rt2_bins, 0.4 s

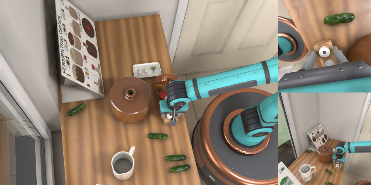R 523 53 848, 0 0 -100, 100 9 0, 58. Camera 711 583 2224, -3 -42 -91, -100 0 4

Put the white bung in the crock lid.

0 128 128 128 128 128 128 209
